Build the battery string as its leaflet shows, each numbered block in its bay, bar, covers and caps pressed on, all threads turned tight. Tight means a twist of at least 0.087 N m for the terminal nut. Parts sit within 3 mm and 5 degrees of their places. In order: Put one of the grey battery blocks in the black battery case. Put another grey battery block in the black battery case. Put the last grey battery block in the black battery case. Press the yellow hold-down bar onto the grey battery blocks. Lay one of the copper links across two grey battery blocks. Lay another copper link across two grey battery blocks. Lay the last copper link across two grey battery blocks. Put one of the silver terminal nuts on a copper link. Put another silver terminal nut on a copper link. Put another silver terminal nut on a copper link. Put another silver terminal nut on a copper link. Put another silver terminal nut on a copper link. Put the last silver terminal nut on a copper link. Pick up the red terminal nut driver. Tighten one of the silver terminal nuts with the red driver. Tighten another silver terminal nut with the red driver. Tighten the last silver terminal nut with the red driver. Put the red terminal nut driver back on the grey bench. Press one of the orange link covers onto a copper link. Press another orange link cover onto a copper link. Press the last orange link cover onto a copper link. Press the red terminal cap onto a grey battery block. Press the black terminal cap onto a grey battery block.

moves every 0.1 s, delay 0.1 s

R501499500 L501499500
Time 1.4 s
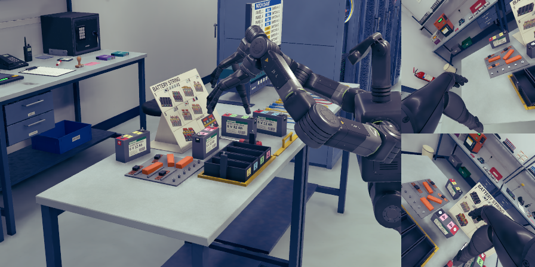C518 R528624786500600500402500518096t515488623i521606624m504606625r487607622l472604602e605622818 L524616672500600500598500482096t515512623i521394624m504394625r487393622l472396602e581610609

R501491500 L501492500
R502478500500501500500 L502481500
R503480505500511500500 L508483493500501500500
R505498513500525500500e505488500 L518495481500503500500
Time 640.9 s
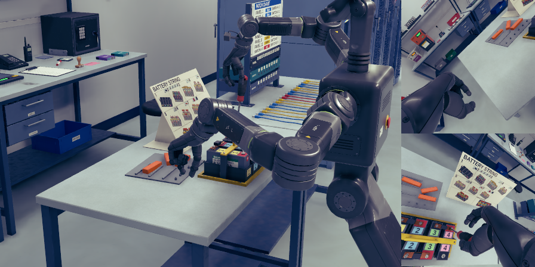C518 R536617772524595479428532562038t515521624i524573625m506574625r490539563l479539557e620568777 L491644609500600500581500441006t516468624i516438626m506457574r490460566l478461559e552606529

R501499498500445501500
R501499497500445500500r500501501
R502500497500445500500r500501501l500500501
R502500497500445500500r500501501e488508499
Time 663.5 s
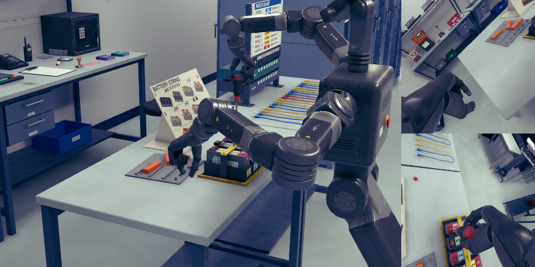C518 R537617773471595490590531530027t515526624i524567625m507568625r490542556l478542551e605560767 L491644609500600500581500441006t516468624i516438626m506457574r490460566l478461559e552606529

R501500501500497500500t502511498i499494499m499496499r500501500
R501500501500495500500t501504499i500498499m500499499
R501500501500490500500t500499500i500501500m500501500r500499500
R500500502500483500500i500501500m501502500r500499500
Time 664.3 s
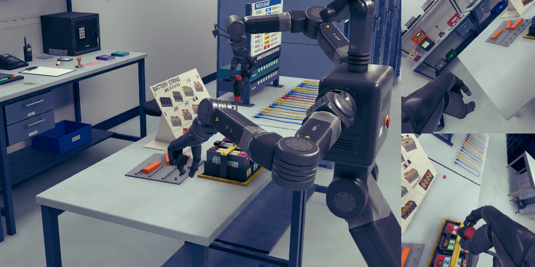C518 R536617773481595475557531576033t516523625i524570626m506571625r490542556l478542551e608560768 L491644609500600500581500441006t516468624i516438626m506457574r490460566l478461559e552606529

R497499501500440500500i499502500r500499506l501498505
R497499500500439501500l501499504e520508511
R497500499500439501500r500500503l501498504
R498499498501439501500r500500502l500500504
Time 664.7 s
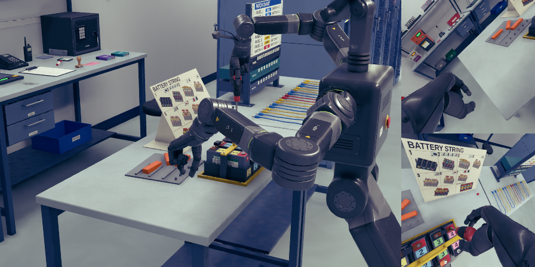C518 R536617773507595469478532592038t516521625i524573626m507573625r490541562l478539555e616563773 L491644609500600500581500441006t516468624i516438626m506457574r490460566l478461559e552606529

R499499497501440500500r500500502e512513509
R499499497500440500500r500500502
R499500496500439500500r500500502l501500501
R500500497500440500500r500500502e500515506
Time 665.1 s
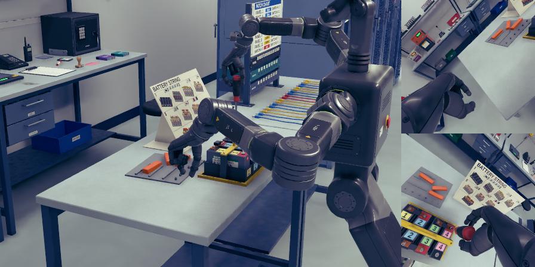C518 R535617772528595486415531542038t516521625i523573626m507573625r490540564l478539559e621569777 L491644609500600500581500441006t516468624i516438626m506457574r490460566l478461559e552606529

R501499497500441500500
R502499497500439501500
R503500497500440501500e487510500
R504500498500439500500
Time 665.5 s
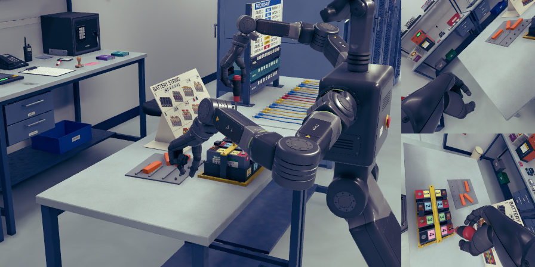C518 R536617772528595513413531462038t516521625i523573626m507573625r490540566l479539559e619575779 L491644609500600500581500441006t516468624i516438626m506457574r490460566l478461559e552606529

R504499498500440500500
R504499499500444500500e480504495
R503499500500464500500e487500496
R501500500500487500500
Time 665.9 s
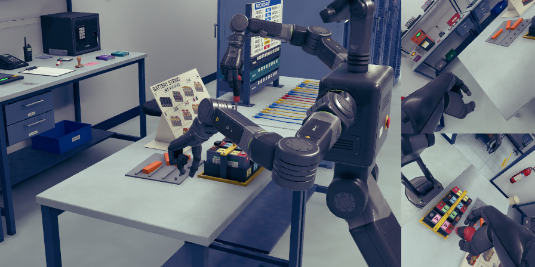C518 R536617771510595529468531410038t516521625i523573626m507573625r490540566l479539559e611578778 L491644609500600500581500441006t516468624i516438626m506457574r490460566l478461559e552606529

hold
R501499501500500500500
hold
R501499500
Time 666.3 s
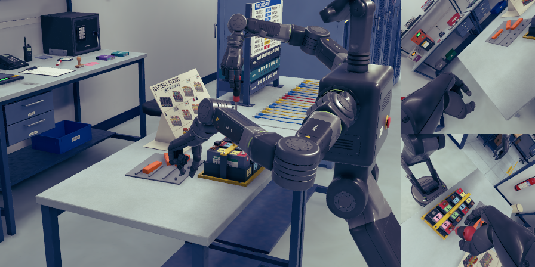C518 R536617772509595530473531409038t516521625i523573626m507573625r490540566l479539559e610578777 L491644609500600500581500441006t516468624i516438626m506457574r490460566l478461559e552606529

R501499500500501500500t499503500i500497500m500498500
R501499500500506500500t499509500i500491500m500492500
R500499501500513500500t500511500i500489500m500489501
R499500501500530500500t500503499i500499499m500500499
R499500502500546500500t501509497i499500499m499499498r500500498l500500498e517495504
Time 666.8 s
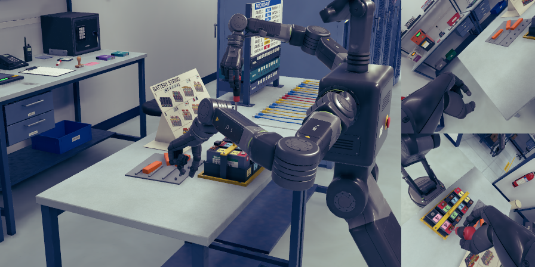C518 R536617771511595529465531412030t515523625i524567626m507569626r490540566l479539559e611578777 L491644609500600500581500441006t516468624i516438626m506457574r490460566l478461559e552606529

R499500503500553500500t502516495i499498498m499497497r500500497
R499499503500555500500t502514496i499495498m499494498l501500497e518491502
R499499502500555500500i499493498m500492498r500500497
R499499503500555501500r500500497l501501498e513488499
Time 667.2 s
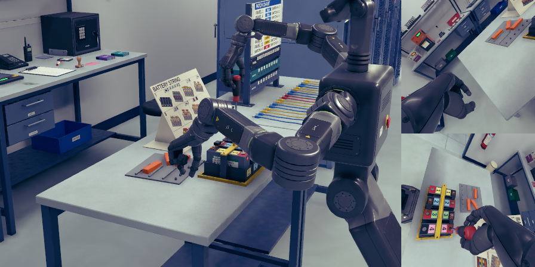C518 R536617772528595514416531456029t515526624i523569625m506572625r490540563l479539557e618575779 L491644609500600500581500441006t516468624i516438626m506457574r490460566l478461559e552606529

R499499503500555501500t501512497l500500498
R500499503500555500500r500500497l500500498
R501499503500555500500e500486494
R502499503500555500500r500501497l500501498
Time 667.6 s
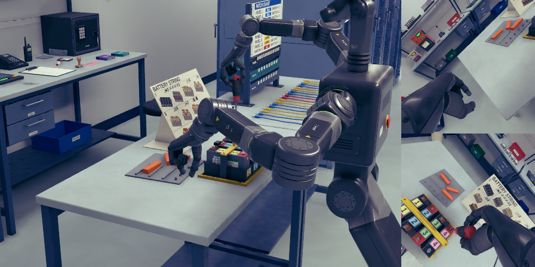C518 R536617772529595490410531530029t515526624i523568625m506571625r490540560l479539554e622571778 L491644609500600500581500441006t516468624i516438626m506457574r490460566l478461559e552606529

R503499503499555500500e492484491
R503499503499555500500
R503499502500555499500r499501498l500501498
R503500502500556499500e483488489
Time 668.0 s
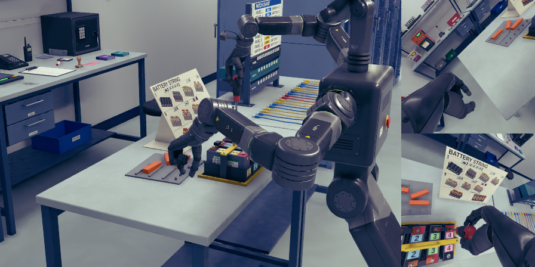C518 R536617773513595472458531585029t515526624i523568625m506571625r491541558l479540553e619565775 L491644609500600500581500441006t516468624i516438626m506457574r490460566l478461559e552606529

R504500501499556500500
R504499500499555500500r500502499l500501500e482490488
R504500499500555500500e481493488
R504500499500556500500e481495489
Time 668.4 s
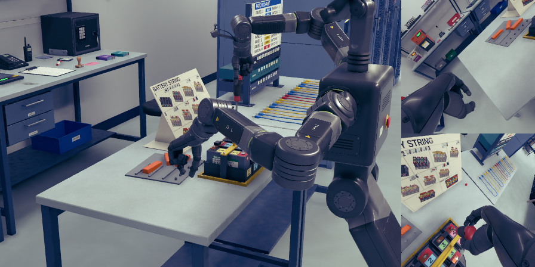C518 R536617773489595471532531589029t515526624i523568625m506571625r490542556l478542551e612560770 L491644609500600500581500441006t516468624i516438626m506457574r490460566l478461559e552606529

R504500499499555500500e483498492
R503499499499552500500e485499493
R502499499500532500500
R501499500500512500500
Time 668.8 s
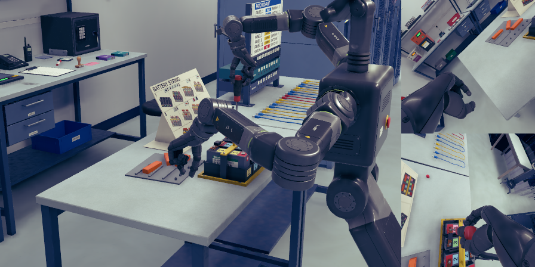C518 R537617773472595487586531540029t515526624i523568625m506571625r490543556l478542551e606559767 L491644609500600500581500441006t516468624i516438626m506457574r490460566l478461559e552606529

hold
hold
R501500501500494500500t500509498i500496499m500494498
R500500501500486500500t500503500i500498500m500498500
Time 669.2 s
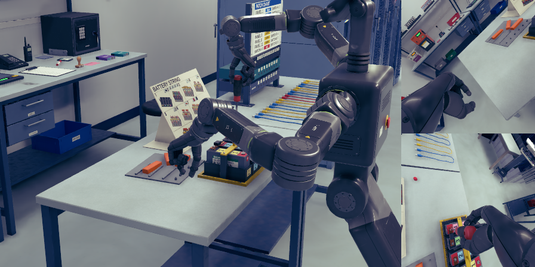C518 R537617773471595490590531530029t515526624i523568625m506571625r490543556l478542551e605559766 L491644609500600500581500441006t516468624i516438626m506457574r490460566l478461559e552606529

R500499502500470501500t500499500i500501500m500501500
R499499503499454501500t500499500i500502500m500502500
R499500503500447500500t500499500i500502500m500502500e516502508
R498500503500446500500i500502500m500502500
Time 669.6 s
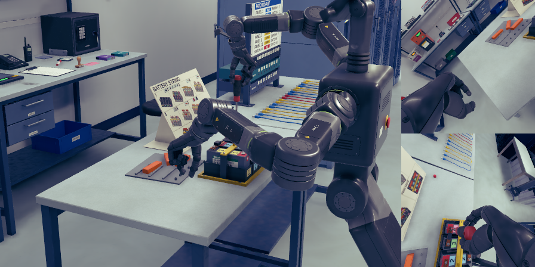C518 R536617773477595479570531564032t515524624i524570625m506572625r490543556l478542551e608560768 L491644609500600500581500441006t516468624i516438626m506457574r490460566l478461559e552606529

R497499501500445500500i500501500e518504509
R497499500500445500500
R497499499501444501500t500498500i500501500m500499500r500498504l501498502
R498500499500445501500r500499504l500499502e517511511
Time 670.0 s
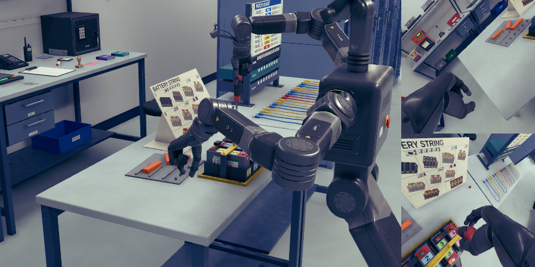C518 R536617773499595469503531595035t515523624i524571625m506574625r490543556l478542551e615562772 L491644609500600500581500441006t516468624i516438626m506457574r490460566l478461559e552606529

R499500499500446500500t500498500i500501500r500497504l501497504
R499499498500446500500i500501500r500499505l500499505
R499499497500445500500t500499500m500501500r500499505e509514508
R499499497500445501500r500500504l500500503
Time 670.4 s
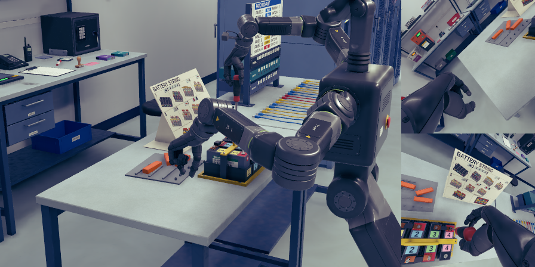C518 R536617772522595477435531569036t515521624i524572625m506573625r490540561l479539555e620567776 L491644609500600500581500441006t516468624i516438626m506457574r490460566l478461559e552606529

R500499497500445501500
R501500497500445500500r500500502l501500502e497510503
R502500498500446500500
R502499497500446500500
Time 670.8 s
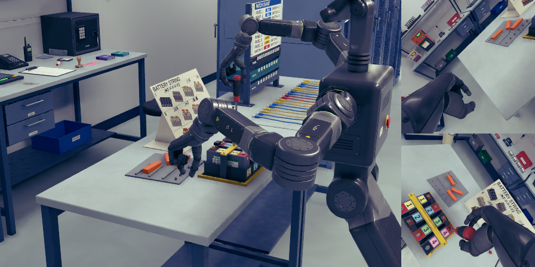C518 R536617772531595500405531500038t515521624i524573625m506574625r490540565l479539559e621573778 L491644609500600500581500441006t516468624i516438626m506457574r490460566l478461559e552606529

R503499497500444501500
R503499498500444501500e484507498
R504500499500445500500
R504500499500449500500
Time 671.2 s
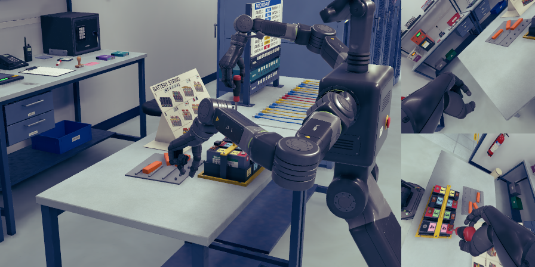C518 R536617771521595522433531432038t515521624i524573625m506574625r490540566l479539560e615577779 L491644609500600500581500441006t516468624i516438626m506457574r490460566l478461559e552606529

R503500500500468500500
R501499500500487500500
hold
hold
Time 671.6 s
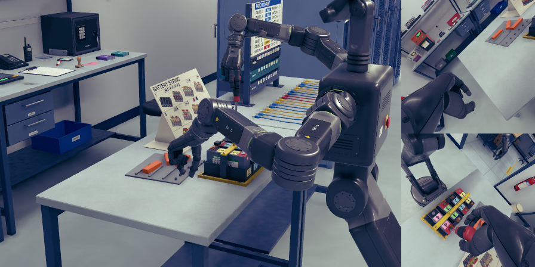C518 R536617771508595529473530409038t515521624i524573625m506574625r490540566l479539560e610578777 L491644609500600500581500441006t516468624i516438626m506457574r490460566l478461559e552606529

hold
hold
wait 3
R501499501500506500500t500502500i500499500m500499500e503496500
R500499501500514500500t500507500i500494500m500493500
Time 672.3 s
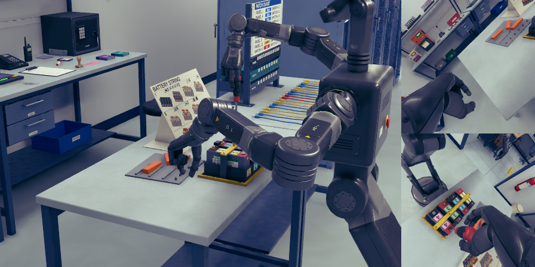C518 R536617771509595529473531409038t515521624i524573625m506574625r490540566l479539560e610578777 L491644609500600500581500441006t516468624i516438626m506457574r490460566l478461559e552606529

R499499501500532500500t500511500i500489500m500489500
R498500502500548500500t500504500i500495500m500495500e518495504
R499500503500556500500t501513497i499498499m500497498r500500499l500500499
R499500503500558500500t504527491i498493497m500492496r500500497l500500497
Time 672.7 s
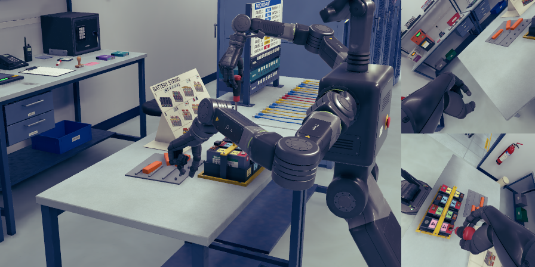C518 R536617772523595521431531435031t514523625i524567626m506569626r490540566l479539560e614576778 L491644609500600500581500441006t516468624i516438626m506457574r490460566l478461559e552606529

R499500503500559500500t505535486i498487496m499486494e516490500
R499500504500559500500t504532487r500500497
R501500504500558500500t504533487i498482495m499481493r500500497l501501498
R501500504500558500500l501501498e503485495
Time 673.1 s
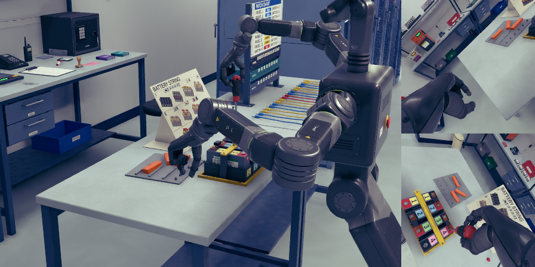C518 R535617772531595497405531509028t515527624i524569625m506571625r490540563l479540557e621573778 L491644609500600500581500441006t516468624i516438626m506457574r490460566l478461559e552606529

R502500504500558499500r500500497l501501498e498482492
R503500503500559499500r500500497l500500498e493483491
R503500503500559499500
R503500502499555499500t506533487i498483495r500501497l500500498e486486490
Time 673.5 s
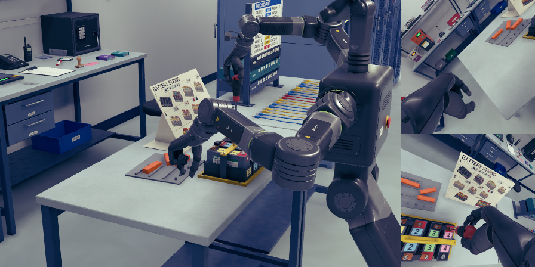C518 R536617773518595475444530577028t513527624i524568625m505571625r490540559l479540554e621567776 L491644609500600500581500441006t516468624i516438626m506457574r490460566l478461559e552606529

R502500501499535500500
hold
Rt508533487r499501499l500501499
R501500501499500499500
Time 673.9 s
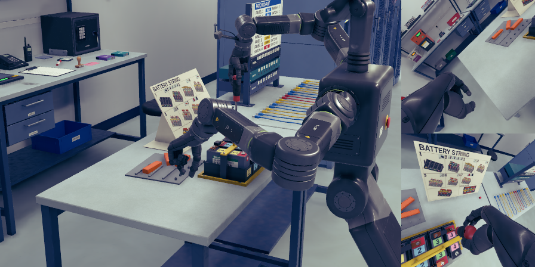C518 R536617773506595470479530593027t512527624i524568625m506571625r490541557l479541552e618563773 L491644609500600500581500441006t516468624i516438626m506457574r490460566l478461559e552606529

hold
Rt507526491i498488496m500485495r500501499
R500500500499498499500t502509498i499496499m500495499r501500500
R500500500499495500500t500499500i500501500m500501500
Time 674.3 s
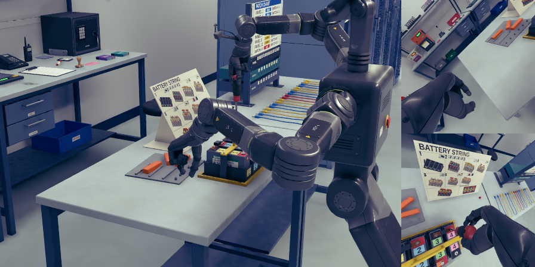C518 R536617773506595470479530593028t513527624i524568625m506571625r490542556l478542551e617563773 L491644609500600500581500441006t516468624i516438626m506457574r490460566l478461559e552606529

R500500500500491500500i500501500r500499500
R500500500500484500500t500499500i500502500m500503500
R499500499500467500500t500499500i500502500m500503500
R499500498499452500500t500496500i500504500m500505500e510511508
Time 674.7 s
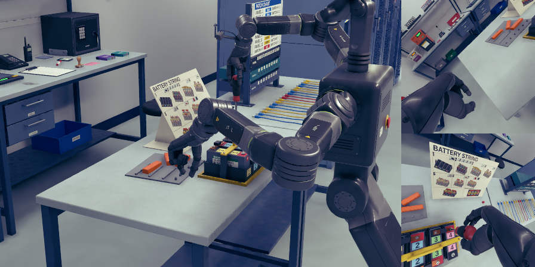C518 R536617773513595472461531587033t512524624i524571625m506573625r490541556l478542551e618564774 L491644609500600500581500441006t516468624i516438626m506457574r490460566l478461559e552606529

R499499498500444500500m500502500
R500498497500442500500t501496500i500501500m500499500r500499502l500499502
R500499497500443500500r500499506l501498503e502514506
R501499497500443501500t502499500l500498506
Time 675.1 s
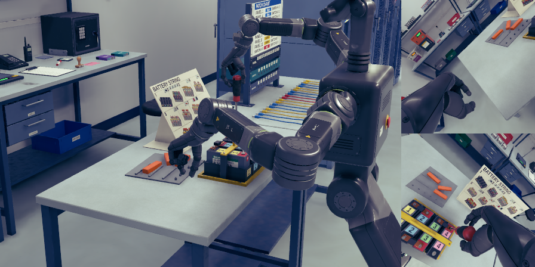C518 R536617772530595490411532532039t513520624i524573625m506575625r490541558l478541552e621570777 L491644609500600500581500441006t516468624i516438626m506457574r490460566l478461559e552606529

R501499497500442501500i499500500
R502500497500442500500t501501500r500500502e489511501
R503500498500442500500r500500502l500500502
R503499498500446500500r500500502e484505497
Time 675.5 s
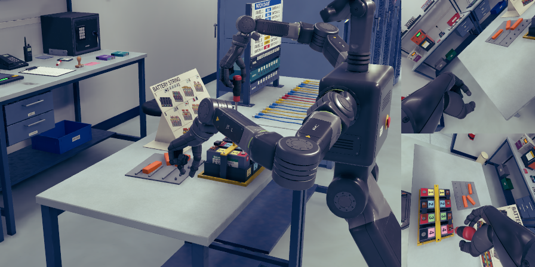C518 R536617772527595515417531454039t514520624i524573625m506574625r490540563l478539558e618575779 L491644609500600500581500441006t516468624i516438626m506457574r490460566l478461559e552606529

R502499499500466500500r500500502
R501499500500487500500r500500502l501500501
R502500500500498500500
hold
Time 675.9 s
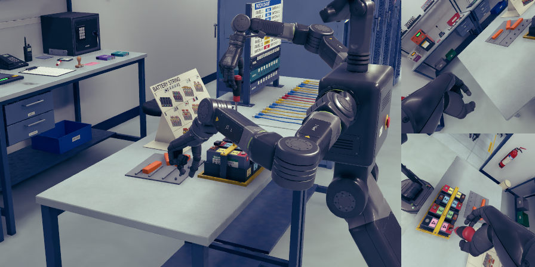C518 R536617771519595524442531425038t514520624i523573625m506574625r490540565l479539559e614576778 L491644609500600500581500441006t516468624i516438626m506457574r490460566l478461559e552606529

R501499501
hold
hold
R501500500500505500500t501502500i500498500m501498500
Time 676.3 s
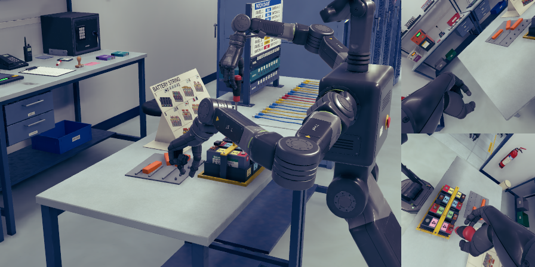C518 R536617772519595524442531425038t514520624i523573625m506574625r490540566l479539559e614576778 L491644609500600500581500441006t516468624i516438626m506457574r490460566l478461559e552606529

R500500501500513500500t501508500i500493500m501492500
R500499502500528500500t500511500i500489500m500488500
R499499502500542500500t500503500i500499500m500499500e514493501
R499499502500548501500t501514496i499496498m499496497r500500498l500500498
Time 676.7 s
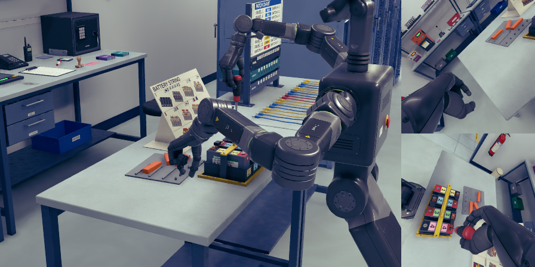C518 R536617772526595518423531445028t514524625i524567626m506567626r490540566l479539559e616576779 L491644609500600500581500441006t516468624i516438626m506457574r490460566l478461559e552606529

R500499503500549501500t504528490i498491496m499490494r500500497
R500499503500549500500t506533487i498486495m499484493l501500497e509489498
R500499503500549500500t507530488m499483493r500500497
R500499503500550500500t508531488i498485496m499481493r500500497l501501498
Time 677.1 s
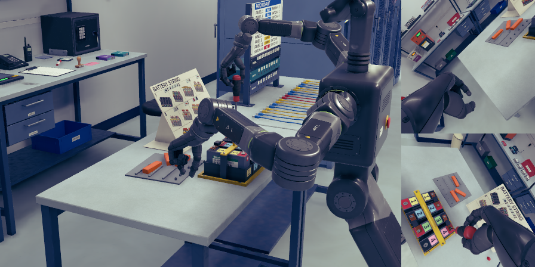C518 R536618772531595497405531508025t512529623i523567624m506570625r490540563l479539557e621573778 L491644609500600500581500441006t516468624i516438626m506457574r490460566l478461559e552606529

R501499503500550500500l500500498e499486494
R502499503500550499500t509531487r500500497l500500498
R502499503500547499500m499481493l500500498
R502499503500530500500
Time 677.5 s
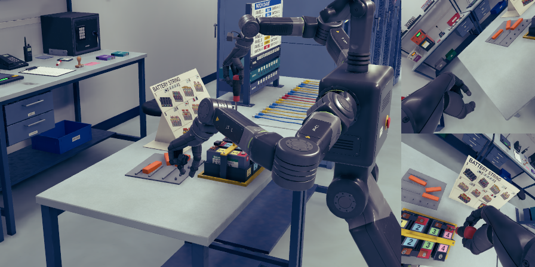C518 R536617772521595478434531568024t510528623i523565624m506570625r491540560l479539554e621567776 L491644609500600500581500441006t516468624i516438626m506457574r490460566l478461559e552606529

R501499502500513500500t513532487r500501498l500501498
hold
hold
Rt514532487r499501499l500501499
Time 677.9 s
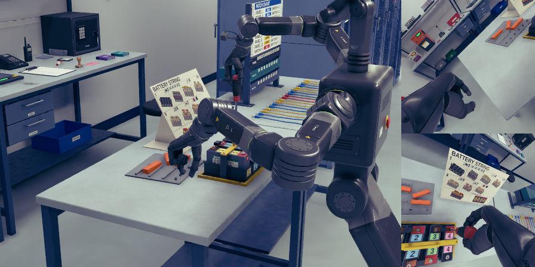C518 R535617773516595475447530579024t509528623i523565624m506570625r491541557l479540552e620566775 L491644609500600500581500441006t516468624i516438626m506457574r490460566l478461559e552606529

hold
Rt515532486m499480492r499501499l500501499
hold
hold
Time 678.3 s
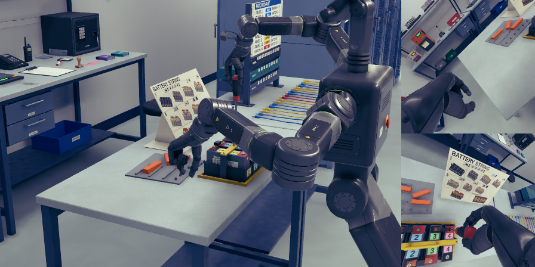C518 R535617773516595475447530579024t511528624i523565625m506570625r490542556l478542551e620566775 L491644609500600500581500441006t516468624i516438626m506457574r490460566l478461559e552606529

Rt514533486r500502499
hold
R502499500500506499500
R502499501500512499500
R502499501500520499500e494492495
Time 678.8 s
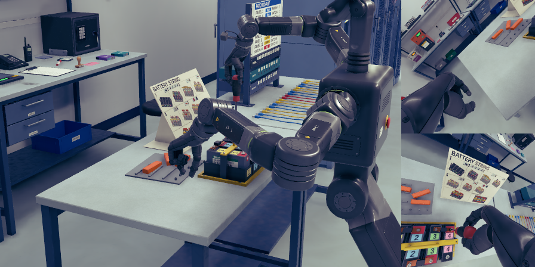C518 R536617773516595474449530580024t512528624i523565625m506569625r490543556l478542551e620566775 L491644609500600500581500441006t516468624i516438626m506457574r490460566l478461559e552606529

R502499502499526499500
R503499501499529499500
R503499501500529500500
R502499501500520500500
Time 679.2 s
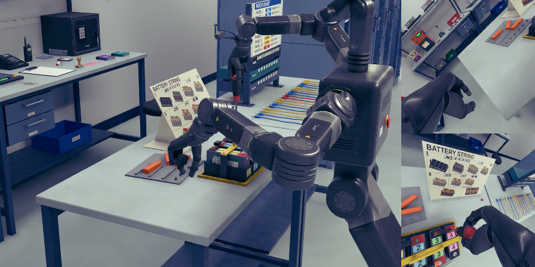C518 R536617773507595470477531592025t513528624i523565625m506569625r490543556l478542551e618563774 L491644609500600500581500441006t516468624i516438626m506457574r490460566l478461559e552606529

Rt514533486e496495496
hold
hold
R501499501499499499500t512527490i498489496m499485494
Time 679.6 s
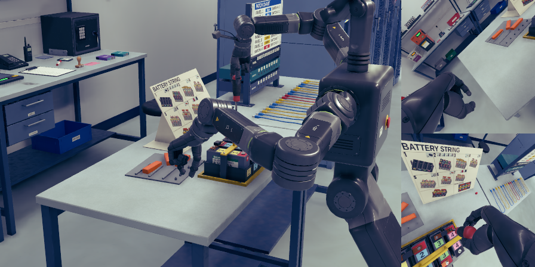C518 R536617773501595470493530595025t513528624i523565625m506569625r490543556l478542551e616562772 L491644609500600500581500441006t516468624i516438626m506457574r490460566l478461559e552606529

R501499501500496499500t505511498i499496499m500494499
R501499500500491499500t500499500i500501500m500501500
R500499499500485500500t500499500i500501500
R499500499500471500500t500499500i500502500m500502500
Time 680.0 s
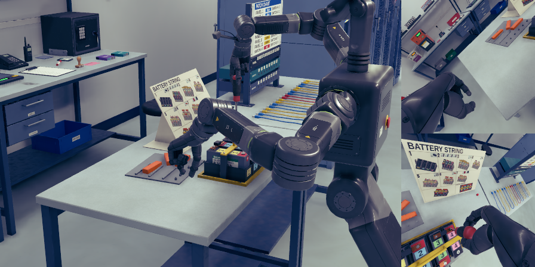C518 R536617773504595470486530594027t513526624i523566625m507569625r490543556l478542551e617562773 L491644609500600500581500441006t516468624i516438626m506457574r490460566l478461559e552606529

R499500499500458500500t500499500i500502500m500502500e511510508
R499501498501451501500t500495500i500505500m500505500r500499501l500500501
R499501497501449501500t501494500i500505500m500504500r500498504l500498504
R500501497501450501500t502496500m500501500r500499503l500499503e508513507
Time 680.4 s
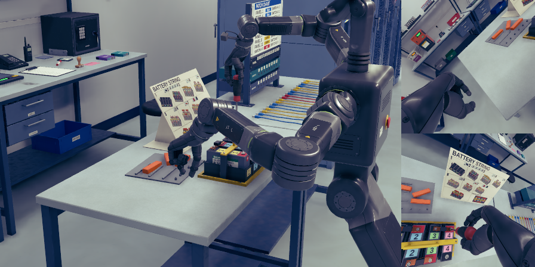C518 R536618772519595477439530573032t513524624i523570625m506573625r490543556l478542551e621566776 L491644609500600500581500441006t516468624i516438626m506457574r490460566l478461559e552606529

R500500498500449501500r500498506l501498505
R500499497500450501500r500499504l500500503
R501500498500450502500r500500504l500500503e498513505
R502500498500450502500r500500502l500500502
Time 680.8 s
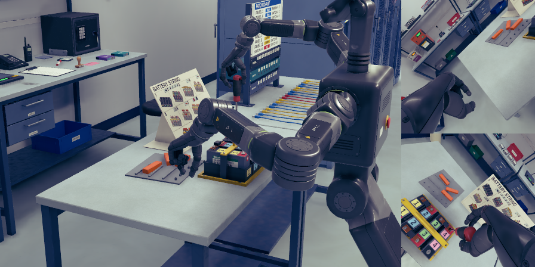C518 R536618772528596496405529514039t514520624i523573625m506574625r490540562l478540556e622572779 L491644609500600500581500441006t516468624i516438626m506457574r490460566l478461559e552606529

R502499498500453501500r500500502
R501500499500469501500r500500502l501500501
Rr500500502l501500501
R501499500500498500500
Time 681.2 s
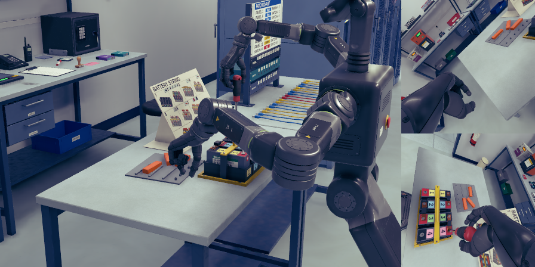C518 R536618772524596512414527456039t514520624i523573625m506574625r490541565l478540558e620576780 L491644609500600500581500441006t516468624i516438626m506457574r490460566l478461559e552606529

R502499500l500499501
Rt501507500i498494500m498493500
Rt502509500i499495501m497494501
Ri499494501m497494501
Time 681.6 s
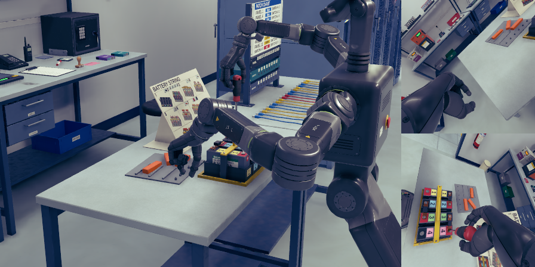C518 R536618772524596513415527454036t515521624i523572625m506572625r490541566l478539560e620577780 L491644609500600500581500441006t516468624i516438626m506457574r490460566l478461559e552606529

Rt501508500i500494501m498494501
Rt501512499
Rt502516498m499494501
Rt502520496i500494500m500493500
